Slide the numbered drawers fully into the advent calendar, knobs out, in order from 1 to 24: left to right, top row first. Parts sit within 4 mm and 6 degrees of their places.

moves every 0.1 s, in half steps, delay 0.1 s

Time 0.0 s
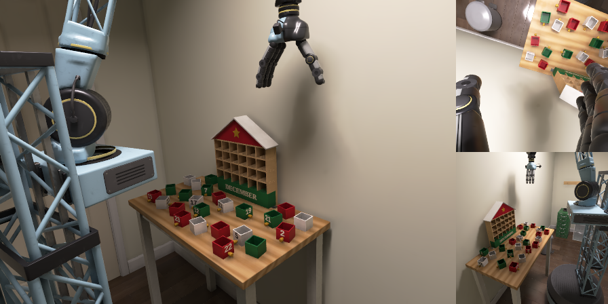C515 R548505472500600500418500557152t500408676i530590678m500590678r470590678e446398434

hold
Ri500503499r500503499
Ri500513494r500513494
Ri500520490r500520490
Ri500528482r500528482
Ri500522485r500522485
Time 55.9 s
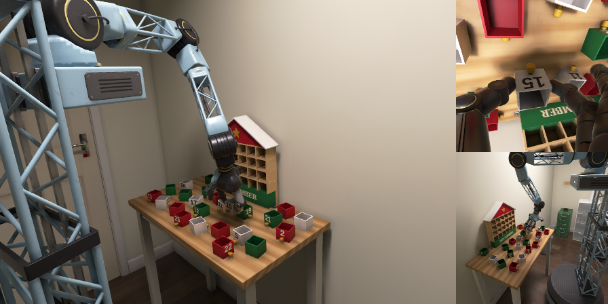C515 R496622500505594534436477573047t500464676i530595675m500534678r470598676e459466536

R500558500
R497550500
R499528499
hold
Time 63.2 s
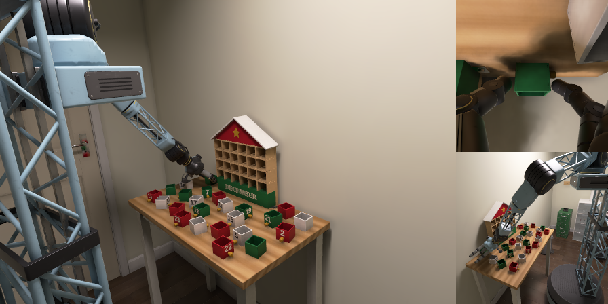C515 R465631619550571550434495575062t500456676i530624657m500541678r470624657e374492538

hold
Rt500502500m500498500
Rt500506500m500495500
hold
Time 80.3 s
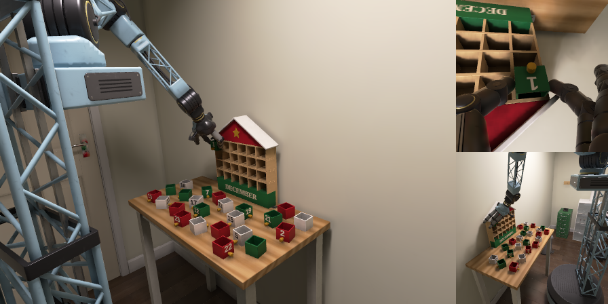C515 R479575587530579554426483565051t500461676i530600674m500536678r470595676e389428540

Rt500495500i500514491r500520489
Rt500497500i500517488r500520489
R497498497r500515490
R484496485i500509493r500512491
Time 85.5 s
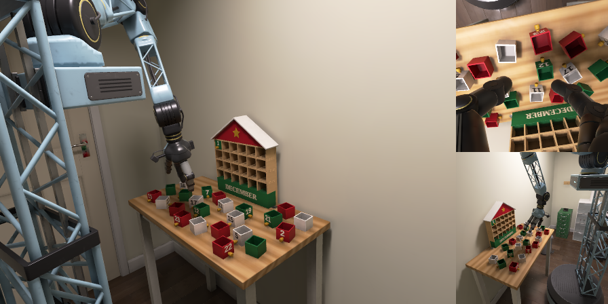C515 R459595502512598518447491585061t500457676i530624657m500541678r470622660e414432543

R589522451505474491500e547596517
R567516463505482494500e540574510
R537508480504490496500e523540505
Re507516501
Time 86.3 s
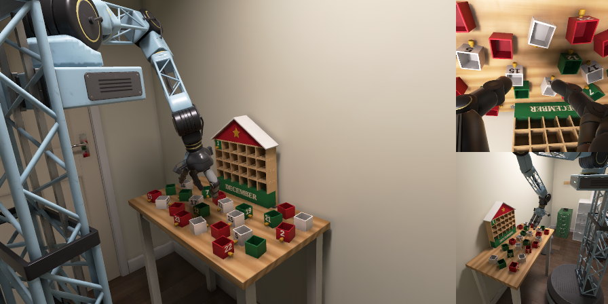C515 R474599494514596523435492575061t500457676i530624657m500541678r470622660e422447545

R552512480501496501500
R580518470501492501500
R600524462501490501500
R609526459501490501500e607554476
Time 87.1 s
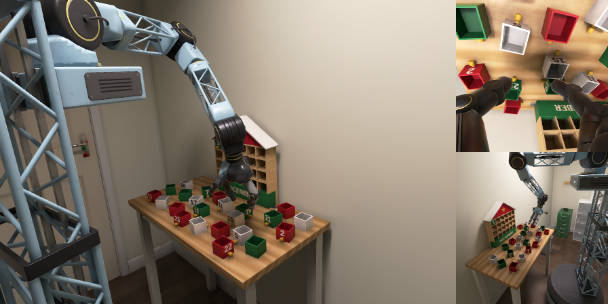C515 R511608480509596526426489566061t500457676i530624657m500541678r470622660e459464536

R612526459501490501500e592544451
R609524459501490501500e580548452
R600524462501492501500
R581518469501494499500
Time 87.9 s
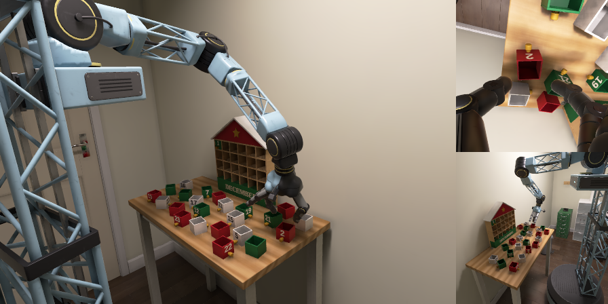C515 R541615469504596529420486559061t500457676i530624657m500541678r470622660e484476521

hold
hold
R503522511
R508544521
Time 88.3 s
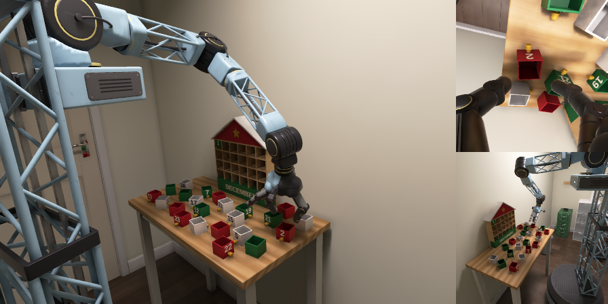C515 R542616469505596529420486559061t500457676i530624657m500541678r470622660e483477521

R506556517
R505554507e498544493
R500552500
R499546499
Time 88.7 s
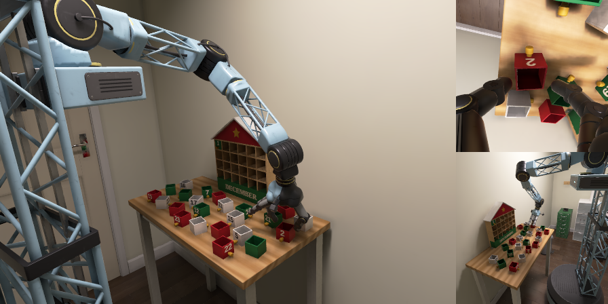C515 R542628472504596529420486559061t500457676i530624657m500541678r470622660e484485519

R500530500
hold
hold
hold
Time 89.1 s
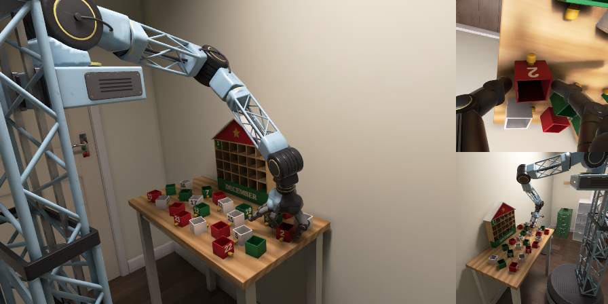C515 R543631472505596529420486559061t500457676i530624657m500541678r470622660e484488518

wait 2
Rt500503500m500497501r500503497
Rt500505500m500496501
Rm500495500
Rt500505500m500495500
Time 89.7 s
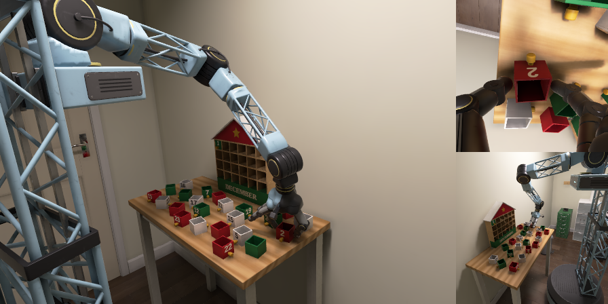C515 R542631472505596529420486559056t500459676i530624657m500538678r470621660e484488518

Rt500505500m500495500
Rt500505500m500495500
Rt500502499i500499501m500497499r500503497
Rt500502500i500494505m500496499r500500499
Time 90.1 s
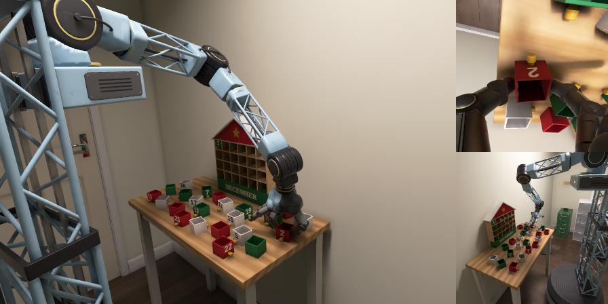C515 R543631472505596529420486559048t500463676i530624657m500534678r470621660e484488518

Rt500503499i500493506m500494498r500499501
Ri500492506m500495499r500499501
Rt500504499i500492506r500499500
hold
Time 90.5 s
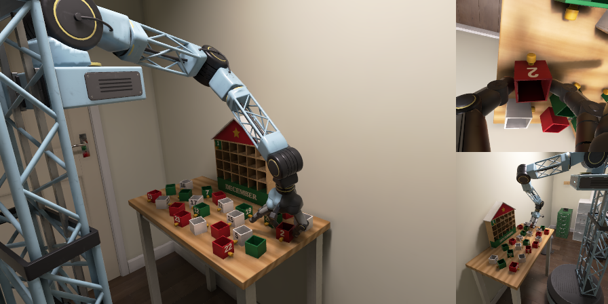C515 R543631472505596529420486559047t500463676i530617663m500533678r470618663e484488518

Ri500495503
R499484499t500506499i500495504m500491498r500493505
R500454500i500492505r500492505
R500428500i500492505r500492505
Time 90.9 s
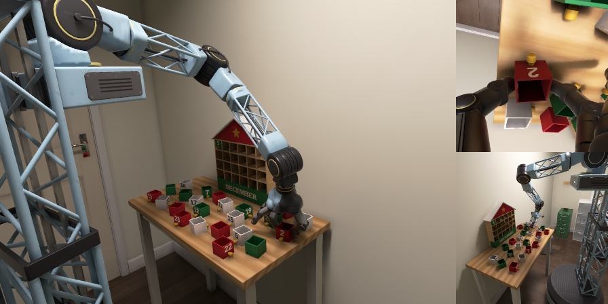C515 R542629472505596529420486559047t500463676i530611668m500533678r470614666e484485519

R499412501t500506499i500492504m500491498r500492505e491434519
R478426509500512500500i500492504r500492505e476440526
R443456523499532501500i500492504r500492505e451442542
R432500527497538500500r500491504
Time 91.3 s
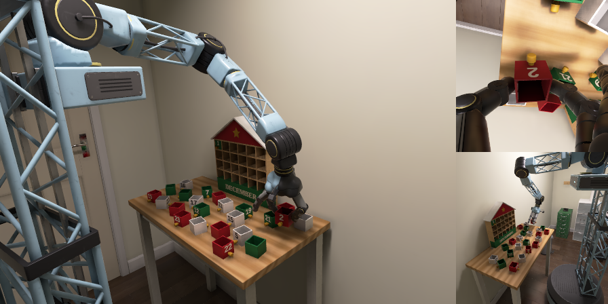C515 R540614473507596528424487564046t500464676i530600673m500533678r470603672e478472525

R451538520497526500500
R479562508499512501500i500497501r500495502
R496566502
R500560500
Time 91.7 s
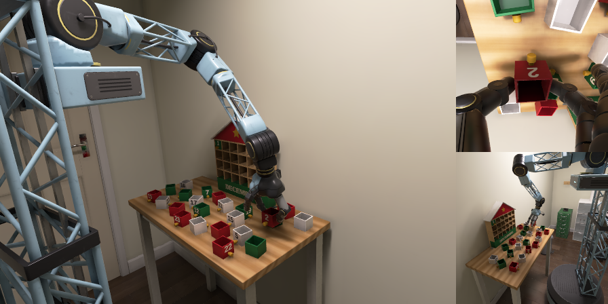C515 R531622476511596525436488576046t500464676i530595676m500533678r470596675e475477527

R497554500e503546491
R499540499e496540496
R500520500e496522499
Re501502499
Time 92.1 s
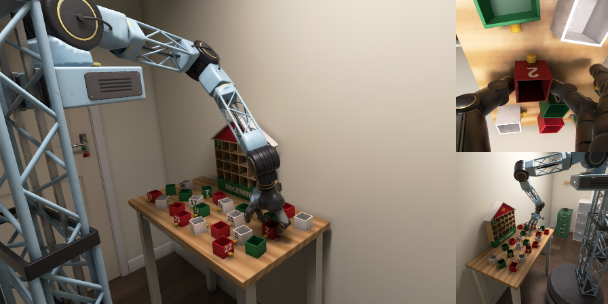C515 R531632476511596525436487576046t500464676i530594676m500533678r470595676e475484525

hold
hold
Rt500503499m500495499
Rt500499500m500499500
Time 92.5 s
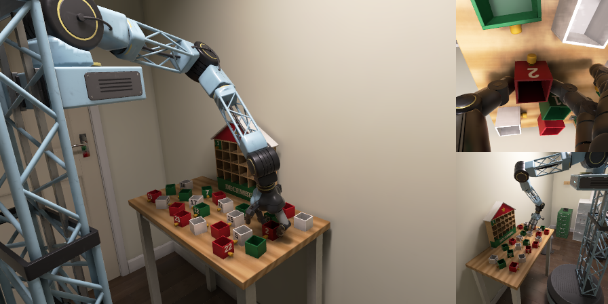C515 R531632476511596525436487575048t500463676i530594676m500534678r470595676e475484525

Rm500501500
Rt500499500
Rt500499500m500501500
Rt500498500i500502499m500501500r500502499
Rt500494500i500504498m500505500r500504498
Rt500495500i500517491m500505500r500515492
Ri500520489r500517491
Ri500517490r500520487
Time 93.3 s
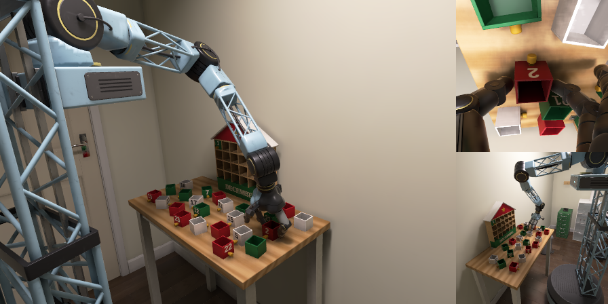C515 R531632476511596525436487575058t500458676i530608669m500539678r470607670e475484525

Ri500514490r500516489
Ri500510492r500511491
Ri500508494r500506495
Rr500502498
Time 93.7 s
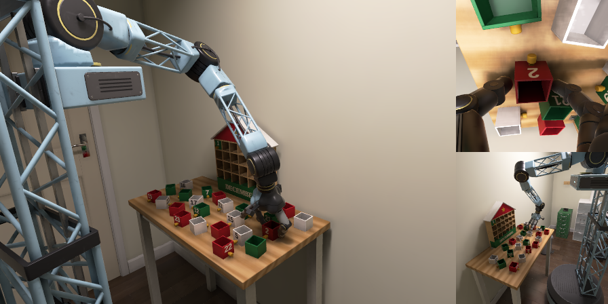C515 R531632476511596525436487575059t500457676i530622659m500540678r470621660e476484525

Ri500502498r500505496
R500486500i500501499
R500460500r500503497
R497436497504498496500
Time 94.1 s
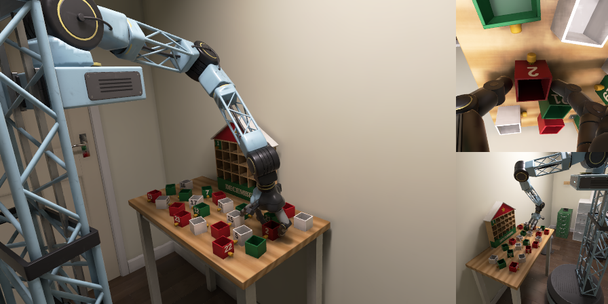C515 R531628476511596525436487576059t500457676i530624657m500540678r470625657e475481526

R491426492511498488500e489464512
R481440482520496478500
R472466477533492468500
R471486473537492463500
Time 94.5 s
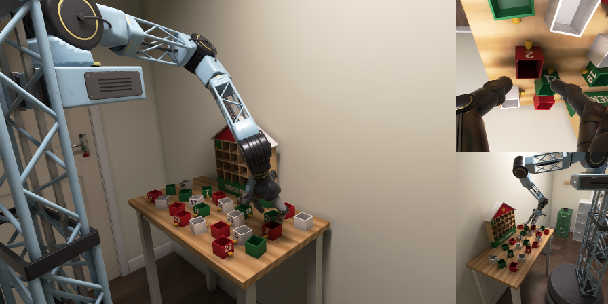C515 R528616474523589538431487572060t500457676i530625657m500540678r470624657e474479527

R478494474534494466500
R484498482526494475500
R491500489
hold
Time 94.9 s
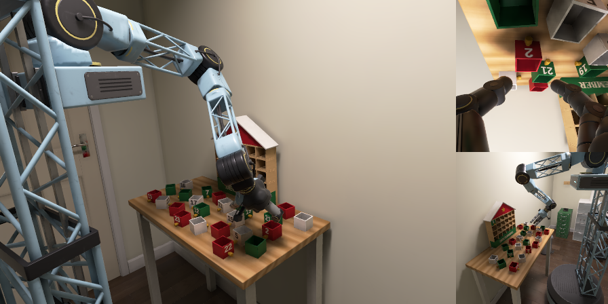C515 R525615471536577553427488567060t500457676i530625657m500540678r470624657e479489521

R500500500501500499500
hold
hold
R512522508
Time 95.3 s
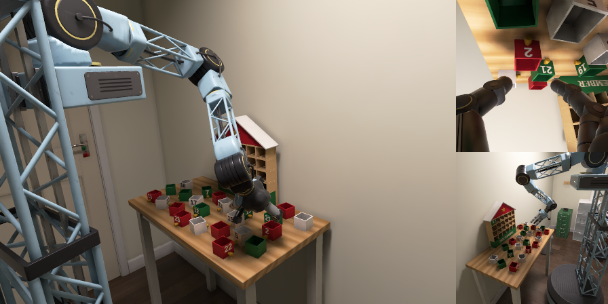C515 R525615471537576554427488567060t500457676i530625657m500540678r470624657e479489521

R520544516
R516556515
R506554505
R499552501
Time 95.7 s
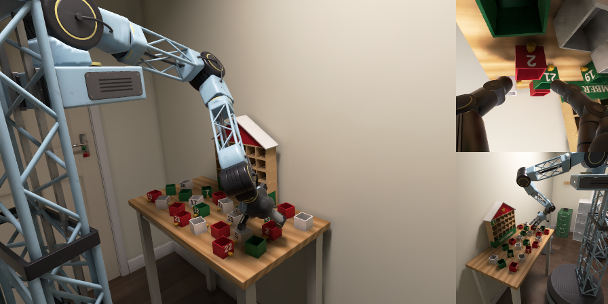C515 R528625473536576554426488567060t500457676i530625657m500540678r470624657e480495519

R500546500
R500528500500500500500
R499510499
hold
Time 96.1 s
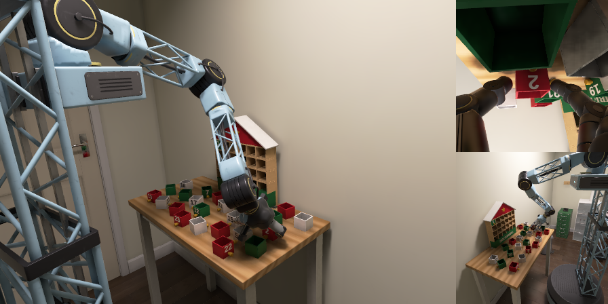C515 R528631473536576554426488567060t500457676i530625657m500540678r470624657e480500517

hold
Rt500502500m500499500
R500500500t500505500m500495500
hold
Rt500505500m500495500
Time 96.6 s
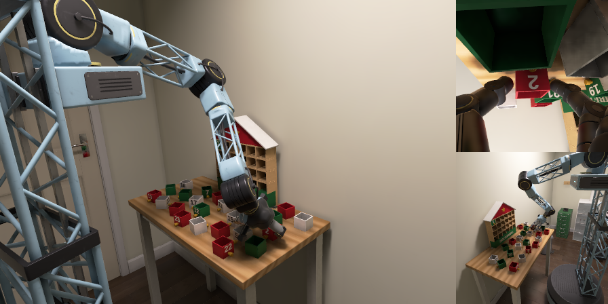C515 R528631473536576554426488567053t500460676i530625657m500537678r470624657e480500517

Rt500505500m500495500
Rt500505500
Rt500502499i500498502m500496499r500498502
Ri500493506m500496499r500493506
Rt500503499m500494499
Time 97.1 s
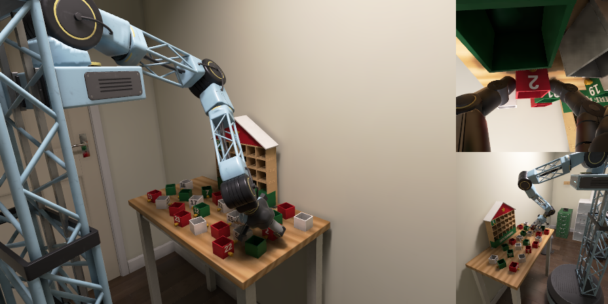C515 R528631473536576554426488567048t500463676i530623659m500534678r470623659e480500517

Ri500494505r500493506
Ri500494504m500495499r500494505
hold
Ri500495503r500498501
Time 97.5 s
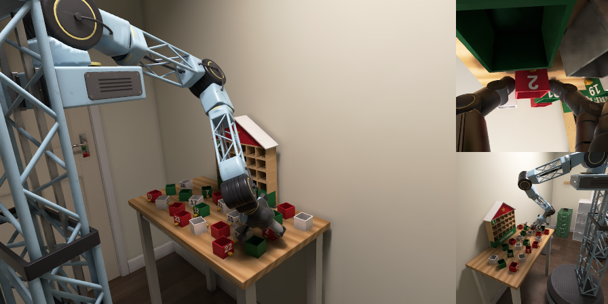C515 R528631473536576554426488567048t500463675i530614665m500534678r470615665e480500517

R500496500t500505500i500497502m500494499r500501499
R500470500t500509498i500496503m500488497r500500499e495482512
R500442500t500513497i500494504m500481495r500494504e494462519
R499420504t500513497i500492505m500480495r500492505e492446523
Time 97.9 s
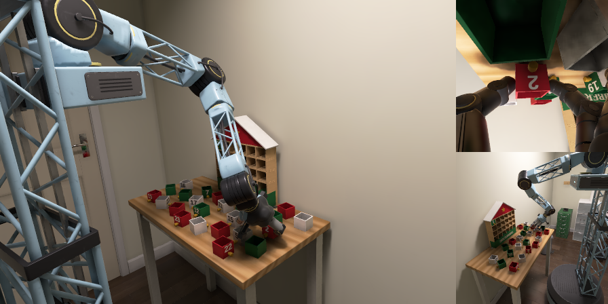C515 R528625473536576554426488567046t500464676i530610668m500533678r470613666e480496519

R496412510t500513497i500492505r500492505
R482418535501498499500i500492505r500492505
R464428562503496497500i500491504r500492505
R448442588504494496500i500494503r500492504
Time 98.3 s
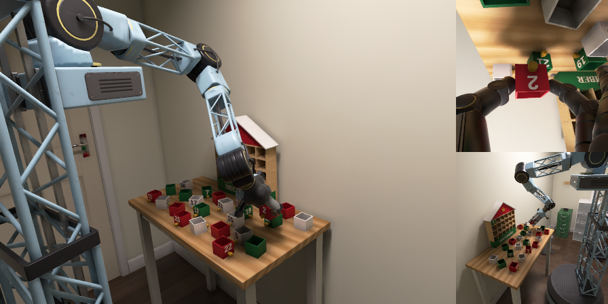C515 R524609479537575555426488566045t500464676i530600674m500532678r470603672e474482527

R443452600504494496500i500495502r500494503
R438458606506494497500
R438458606506494497500i500498501m500482495r500496502
R436460607504494496500
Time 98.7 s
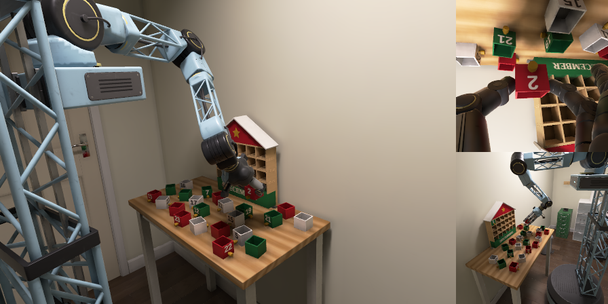C515 R512599501537573558423489563045t500464676i530596676m500532678r470597675e458467537

R438460609504494496500e401432536
R436460607503494497500
R436460607504494498500
R438458606506494497500
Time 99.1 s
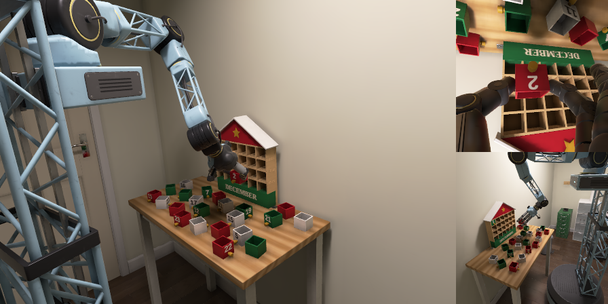C515 R499591523536570562420489559045t500464676i530595676m500532678r470595677e438452543

R438458606504494496500
R436458607504494496500
R436460607504494496500
R442460604504494496500
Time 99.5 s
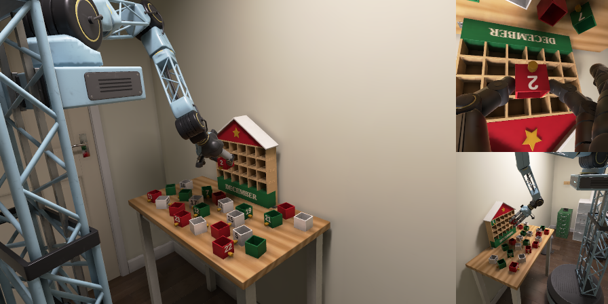C515 R486583545535567565417490555045t500464676i530595676m500532678r470595677e420437544

R449462600504494498500
R464468589504496498500
R483476577
R508486559501498499500
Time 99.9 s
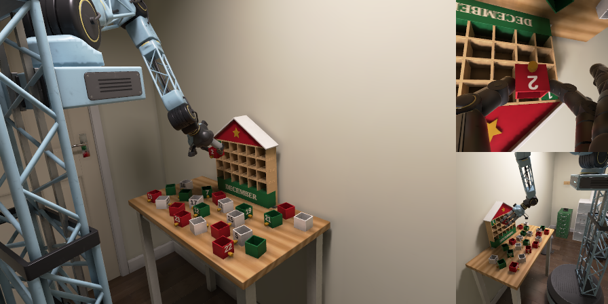C515 R478576564534565568416490553045t500464676i530595676m500532678r470595677e409428542

R526494540
R523498519
hold
R501498499
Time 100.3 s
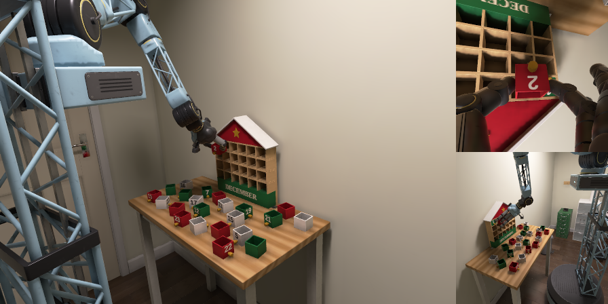C515 R482576569534565568415490552045t500464676i530595676m500532678r470595677e411426541

R500500500
hold
R504502501500502497500
R506502503503504494500
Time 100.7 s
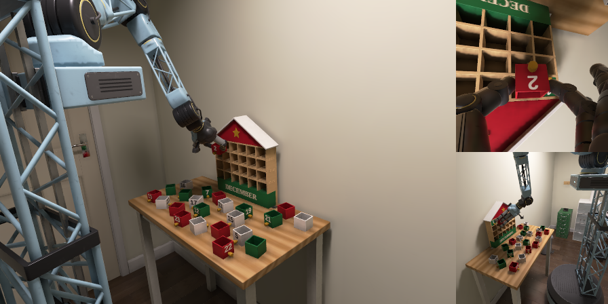C515 R482576569535565568415491553045t500464676i530595676m500532678r470595677e410427541

R506504505
R512504505
R513504504
R511502502499500501500
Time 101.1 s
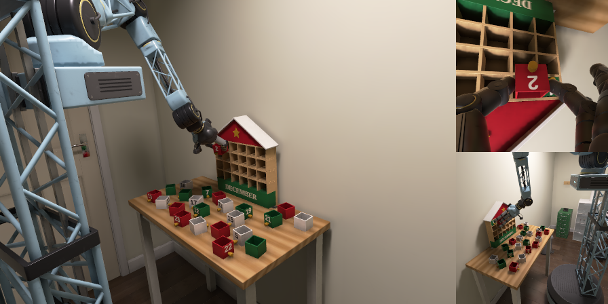C515 R484576570537563568416492554045t500464676i530595676m500532678r470595677e410429542

R509500505494504503500
R507496510492508506500
R505494510492510509500
R505492510492510509500
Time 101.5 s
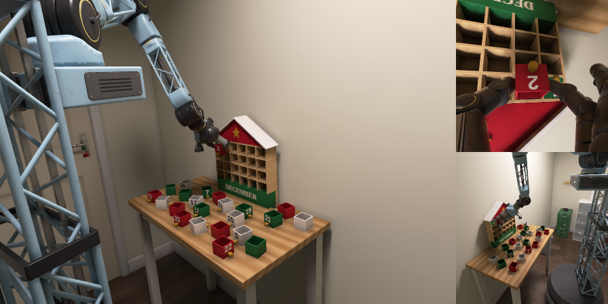C515 R485576572537568564419491558045t500464676i530595676m500533678r470595677e412425541

R506494511493508507500
R506494511495508506500
R507494510495508506500
R507496510496506504500
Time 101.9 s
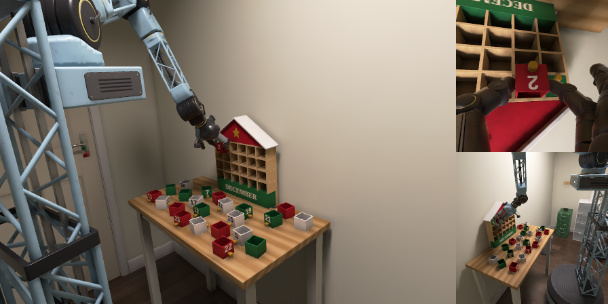C515 R487575574538572558423490563045t500464676i530595676m500533678r470595677e413420539

R506498508497504503500
R503498506
R503498503500502500500
R501500501
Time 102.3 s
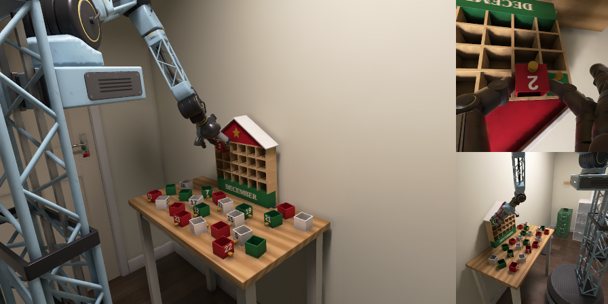C515 R487575575538573557424489564045t500464676i530595676m500533678r470597675e414419538

hold
Rt500509498m500487497r500498501
Rt500503499m500496499r500499500
Rt500499500m500501500r500499500
Rr500499500
Rt500499500r500500501
Rt500499500m500501500
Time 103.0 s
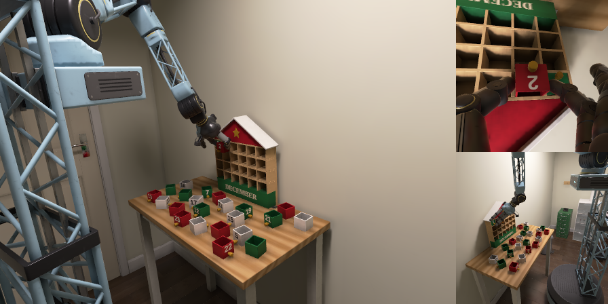C515 R487575575538573557424489564049t500462676i530595676m500534678r470598675e414419539

Rt500497500m500503500r500499501
Rt500494500i500511494m500507500r500509495
Ri500519489m500506500r500512492
Rt500497500i500520488m500504500r500522485
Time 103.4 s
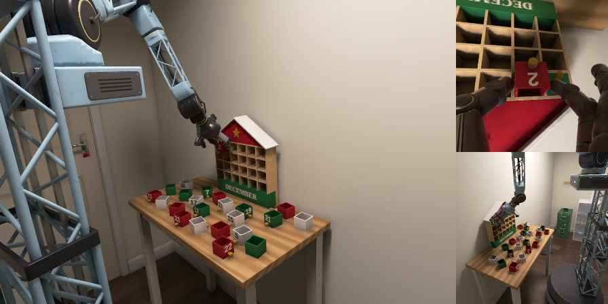C515 R487575575538573557424489564058t500458676i530604672m500540678r470605672e414419539

R496500496499500501500i500518488m500501500r500516489
R482496484499496507500i500511492r500513490
R468494473498492514500i500508493r500506495
R458492475498490517500i500505496r500503497
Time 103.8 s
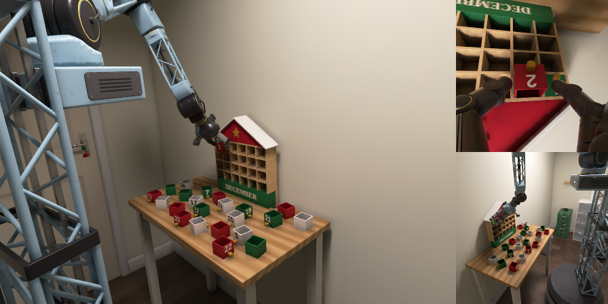C515 R484575573533575557423486563060t500457676i530621660m500541678r470621660e417416537

R456494489498492514500r500505496
R455496519
R463498537499498504500r500503497
R486496542
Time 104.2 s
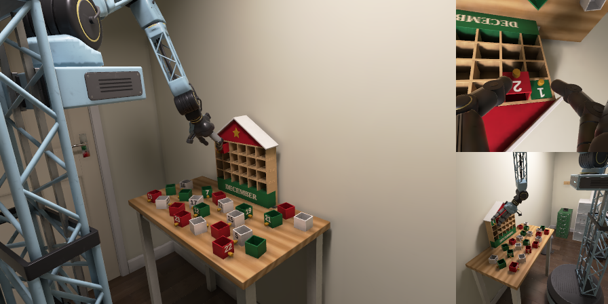C515 R475574575526577558422482560060t500457676i530625657m500541678r470625657e418411535

R511494535
R527496527
R526496524
R528496523
